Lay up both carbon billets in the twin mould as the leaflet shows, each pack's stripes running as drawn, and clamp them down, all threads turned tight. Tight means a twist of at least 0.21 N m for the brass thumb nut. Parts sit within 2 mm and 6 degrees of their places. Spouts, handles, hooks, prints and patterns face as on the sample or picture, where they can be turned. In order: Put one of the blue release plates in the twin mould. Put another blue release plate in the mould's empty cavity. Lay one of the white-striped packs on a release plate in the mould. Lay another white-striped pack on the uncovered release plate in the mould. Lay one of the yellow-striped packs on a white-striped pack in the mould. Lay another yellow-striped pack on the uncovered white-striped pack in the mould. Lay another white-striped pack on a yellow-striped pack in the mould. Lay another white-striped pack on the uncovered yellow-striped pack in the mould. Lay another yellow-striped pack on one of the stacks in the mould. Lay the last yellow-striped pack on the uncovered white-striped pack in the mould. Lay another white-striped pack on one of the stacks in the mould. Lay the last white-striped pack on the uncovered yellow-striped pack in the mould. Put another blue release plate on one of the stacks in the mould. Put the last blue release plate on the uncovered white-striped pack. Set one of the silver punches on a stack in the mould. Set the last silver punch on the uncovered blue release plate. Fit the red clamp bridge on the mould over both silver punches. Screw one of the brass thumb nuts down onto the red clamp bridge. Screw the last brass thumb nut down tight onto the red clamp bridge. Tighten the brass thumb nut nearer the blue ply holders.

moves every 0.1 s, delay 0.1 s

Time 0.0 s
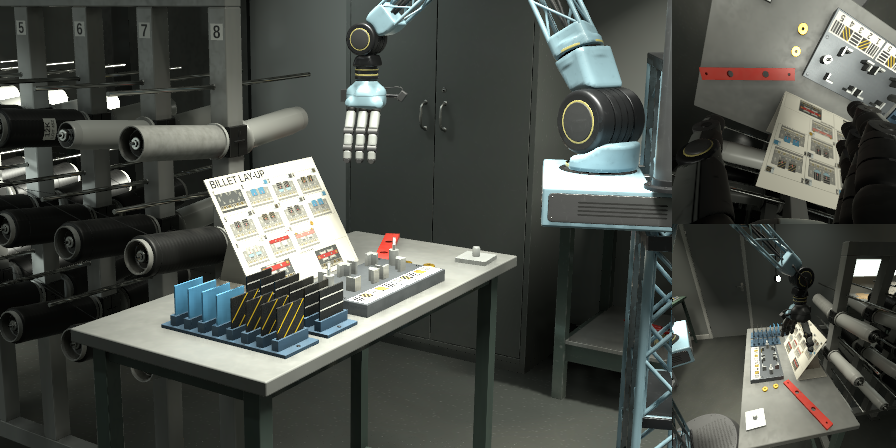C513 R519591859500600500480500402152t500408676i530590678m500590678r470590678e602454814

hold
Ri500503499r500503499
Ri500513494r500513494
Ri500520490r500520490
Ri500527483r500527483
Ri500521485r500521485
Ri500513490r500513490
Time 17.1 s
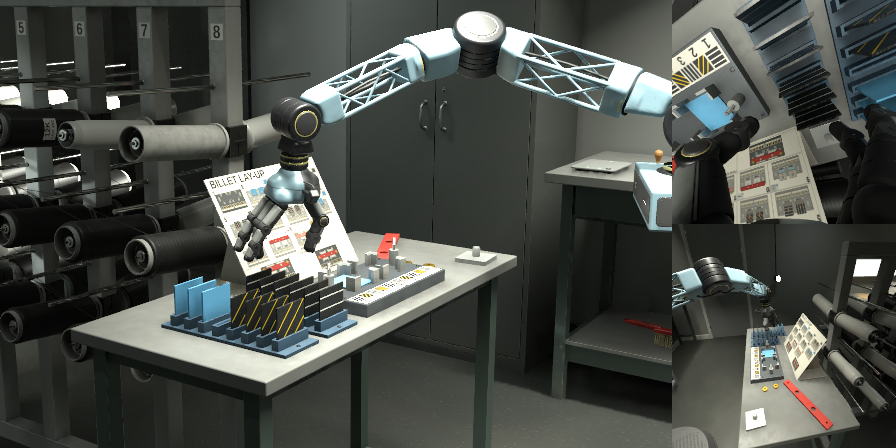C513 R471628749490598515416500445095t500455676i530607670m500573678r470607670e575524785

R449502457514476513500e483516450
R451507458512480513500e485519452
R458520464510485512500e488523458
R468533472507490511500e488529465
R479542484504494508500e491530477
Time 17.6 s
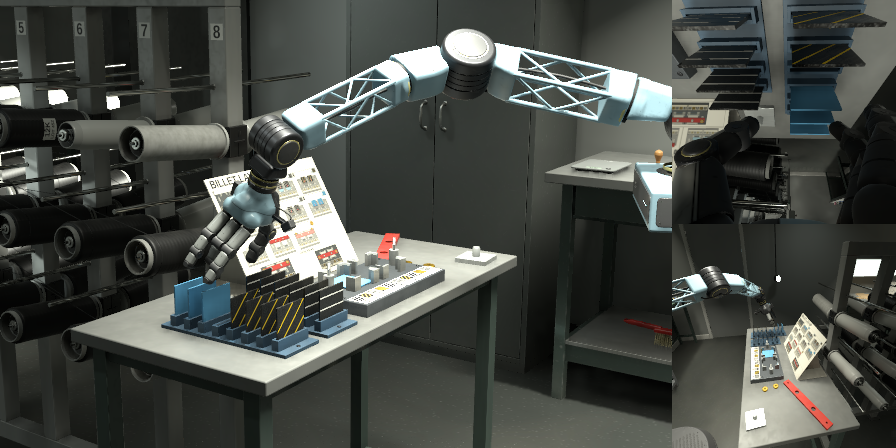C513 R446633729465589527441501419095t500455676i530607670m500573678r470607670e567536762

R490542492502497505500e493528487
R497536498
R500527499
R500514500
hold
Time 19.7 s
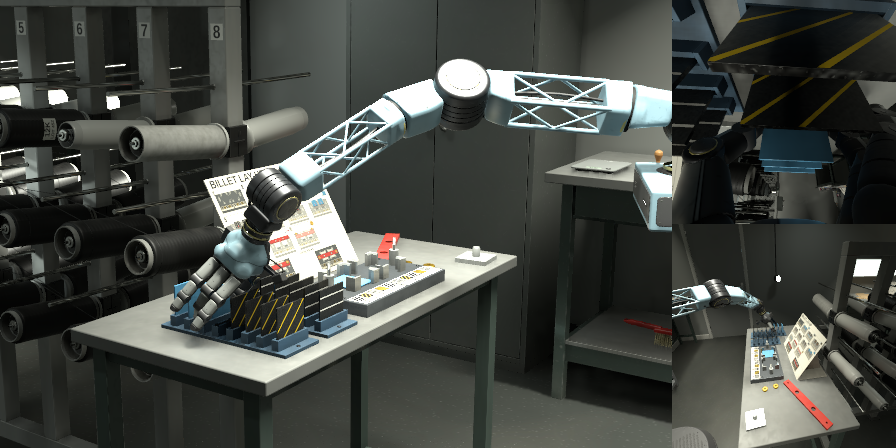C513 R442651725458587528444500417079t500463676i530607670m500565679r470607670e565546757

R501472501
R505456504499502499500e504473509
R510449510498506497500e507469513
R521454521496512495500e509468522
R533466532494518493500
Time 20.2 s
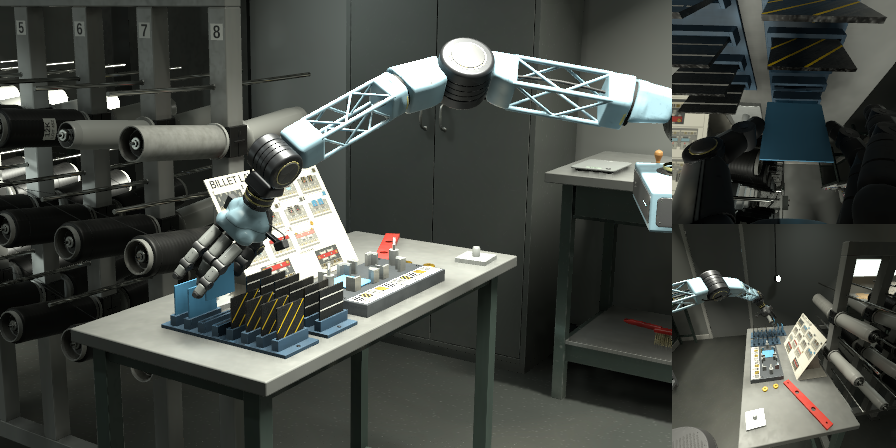C513 R447630730463588529437499422079t500463676i530607670m500565679r470607670e568532764

R542481542492523491500
R546491547490526491500
R548497549489526491500e517484549
R550498549488526492500e520486554
R549499549488527493500e524487555
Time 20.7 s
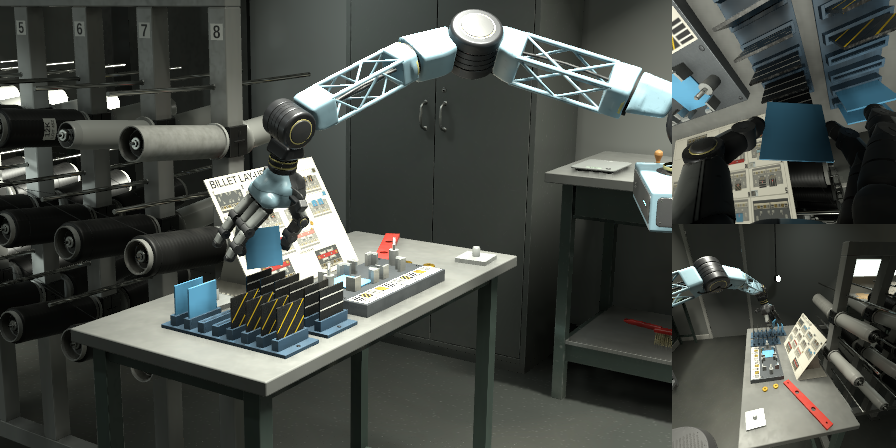C513 R473625756490597521408499461079t500463676i530607670m500565679r470607670e577520787

R548499548488526494500e528485554
R547499546487525496500e532485555
R545499545487524497500e535487554
R543499543488523498500e538488551
R541500540488522499500e540489548
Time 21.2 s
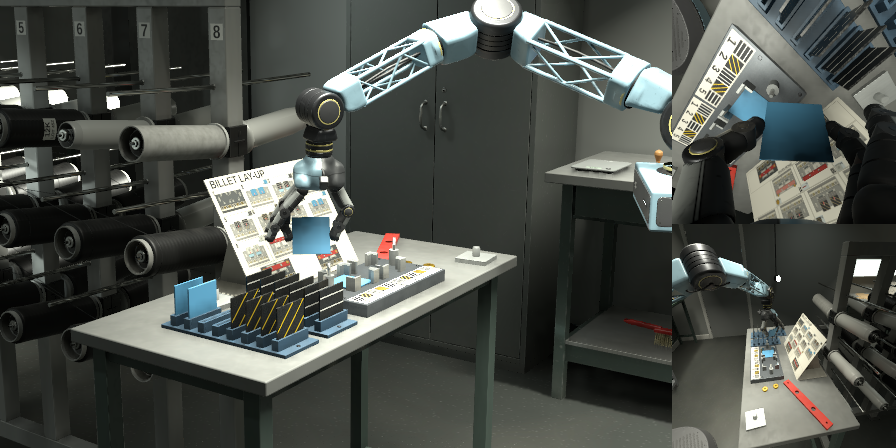C513 R495624776499600504400499500079t500463676i530607670m500565679r470607670e595511815

R541499539489522500500e543489546
R541499540489521501500e545490544
R540500539489520502500e548490541
R539501538490520502500e550491538
R539505537490520503500e550494536
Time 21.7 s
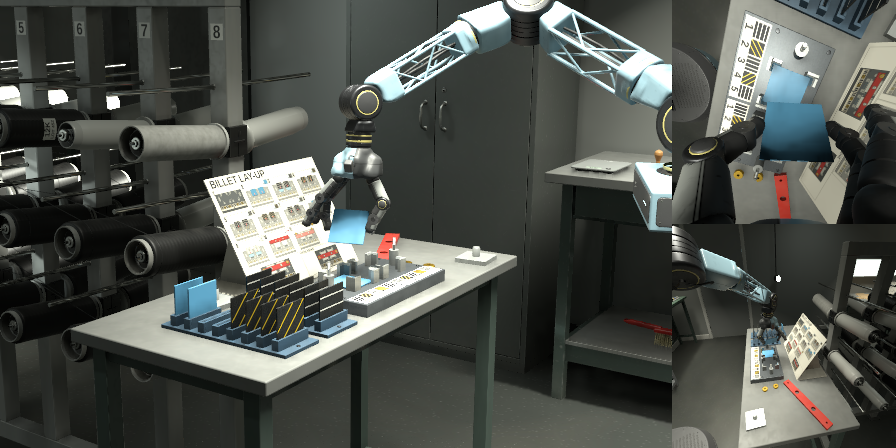C513 R515624796494599486407499537079t500463676i530607670m500565679r470607670e619505837

R537509535491519504500e548496532
R528516525493514503500
R516519514496508501500
R505514505498503500500
R502505502
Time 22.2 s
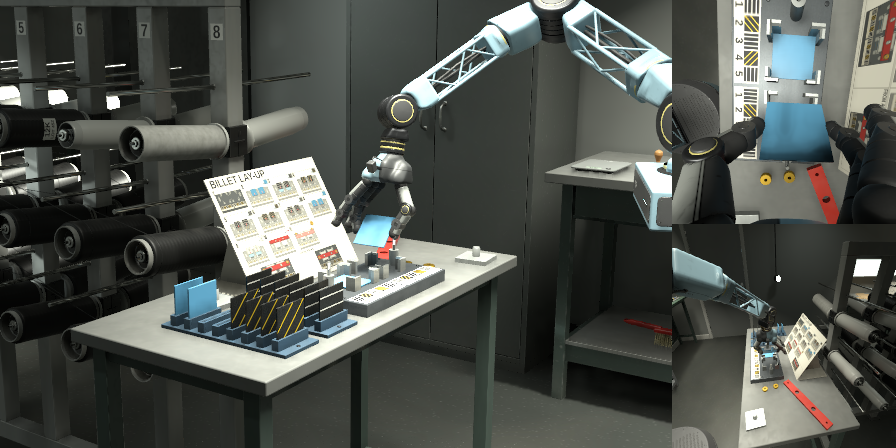C513 R527631807486597478417500556079t500463676i530607670m500565679r470607670e634505847

hold
hold
R498510495501501500500
R497520492
R497524492e489512500
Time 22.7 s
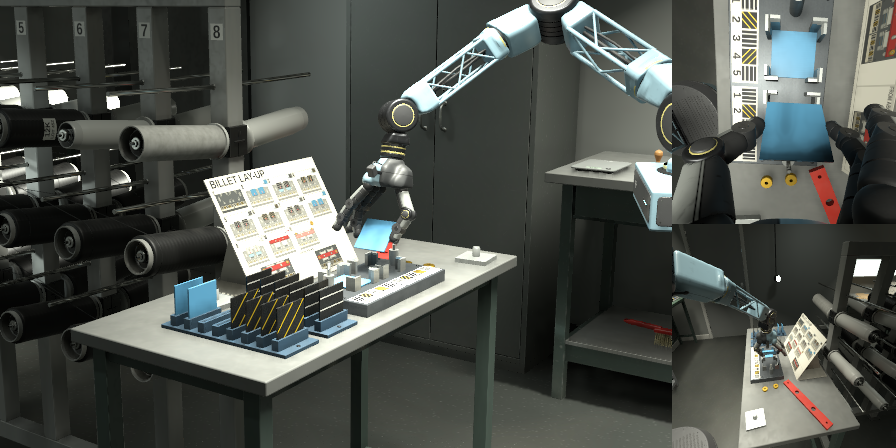C513 R527635806485597479418500557079t500463676i530607670m500565679r470607670e632506847

R498522496
R500520500
R500519500
R501518501
R501517501
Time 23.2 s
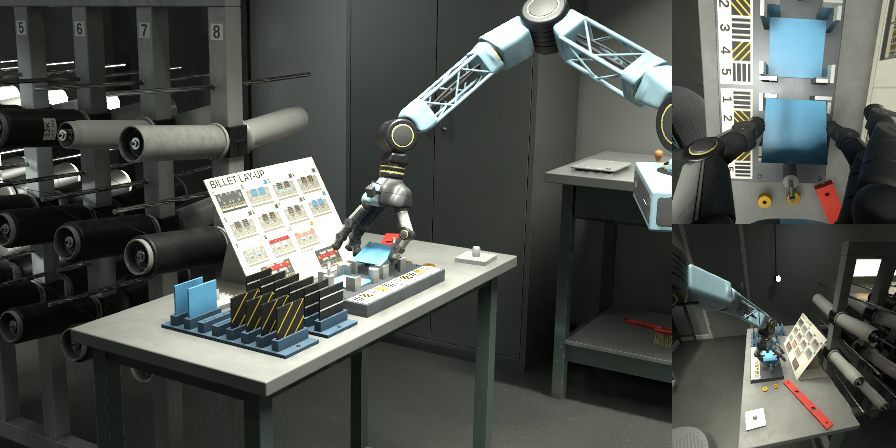C513 R527646806485597479418500557079t500463676i530607670m500565679r470607670e628512847

R502514502e500509504
R503511504
R502506504
hold
hold
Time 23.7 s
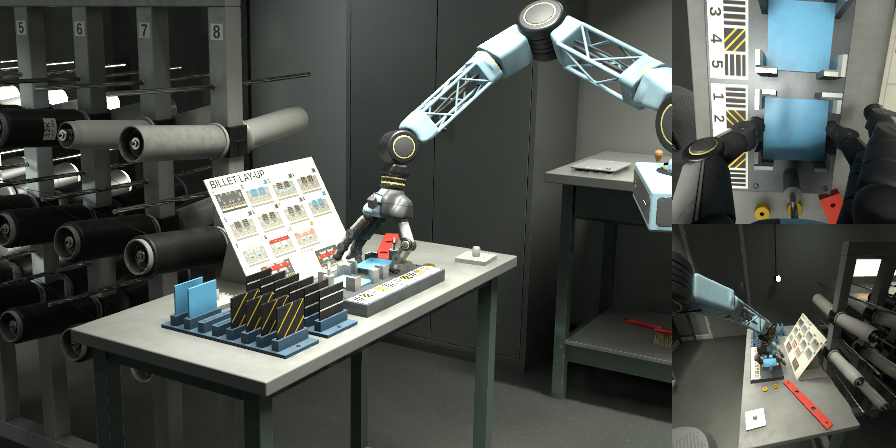C513 R527651806486597479417500556079t500463676i530607670m500565679r470607670e628516849

hold
Rt500490500m500504501
Rt500484500
Rt500481499
Rt500492500m500505500
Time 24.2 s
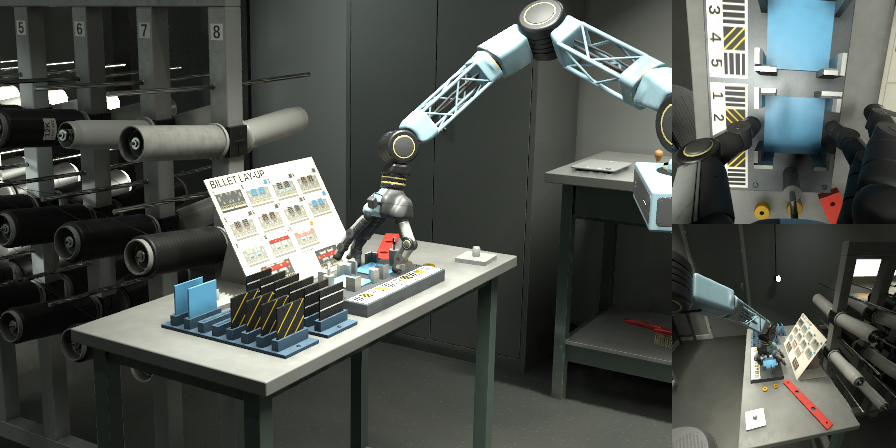C513 R528651807485597479418500557095t500451676i530607670m500569680r470607670e628515849

Rt500503500m500507500
R500500499t500507500m500507499
Rm500507499
Rt500503500m500507499
hold
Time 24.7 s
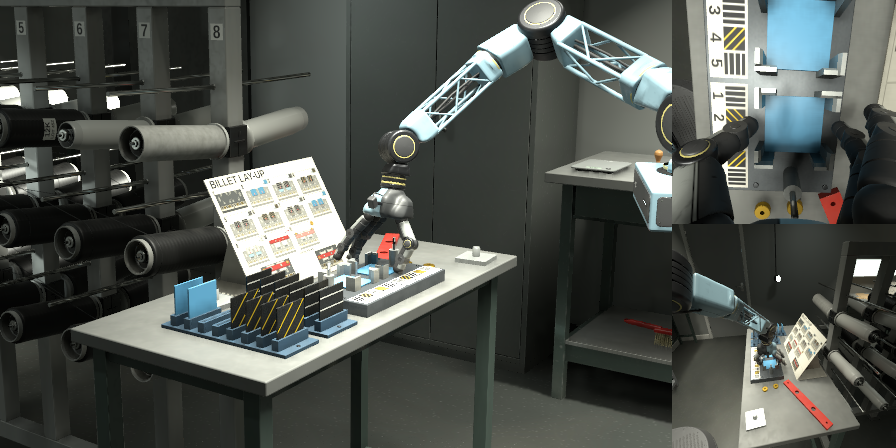C513 R528651807485597479418500557102t500454675i530607670m500579679r470607670e628515849

Rm500505500
Rm500505499
Rm500504499
R500498500
R500487500
R499473498500499500500m500501500
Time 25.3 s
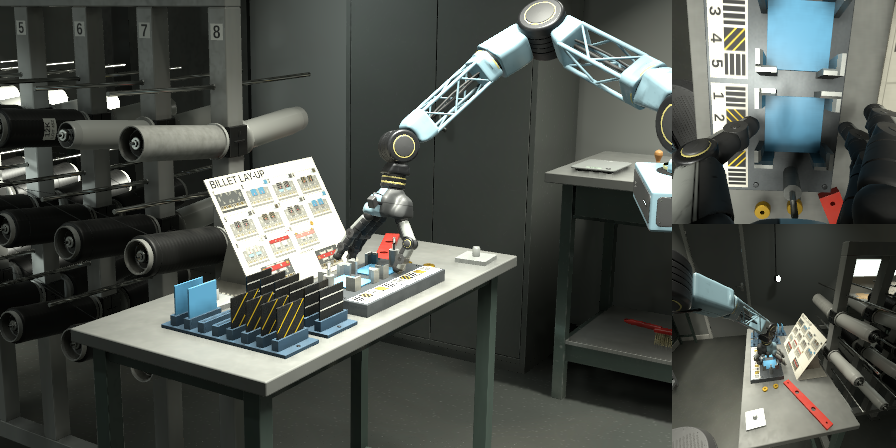C513 R527649807485597479418500557108t500455675i530607670m500586678r470607670e628514848

R497459491501492500500e507483496
R494454482502483499500e502486494
R489461469505470498500e485494487
R484472456508460497500e467500478
R481485447511457497500t500501500e456502469
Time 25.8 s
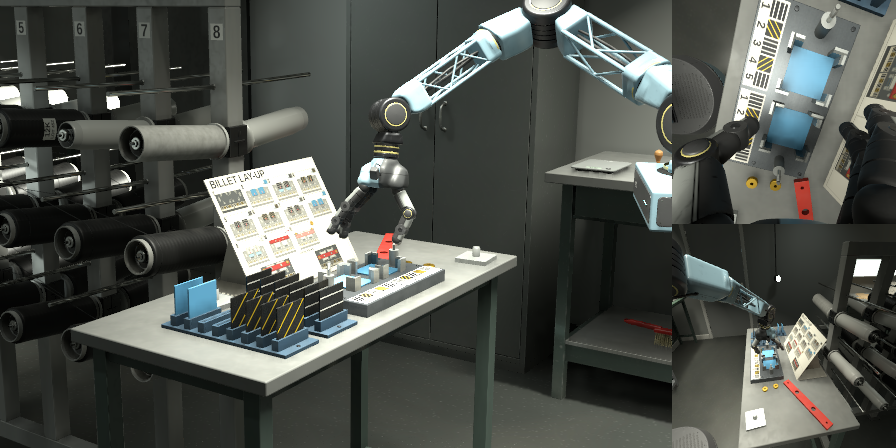C513 R522628792497599484401499512109t500455675i530607670m500587678r470607670e624508843

R482494445513458499500e453498461
R483498445516461501500e455493455
R483497446518464504500e460487451
R483497445519468508500e466481448
R485498446519471511500e471478445
